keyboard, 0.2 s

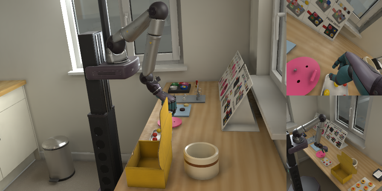R 88 612 1452, 0 100 1, 92 0 -39, 8, tips 15 30 124, 15 64 126, 6 44 74, -10 40 66, -21 39 60. Base. Camera 719, -3 32 95, 100 10 0

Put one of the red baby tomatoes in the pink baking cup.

> a12 f9 s45 e5
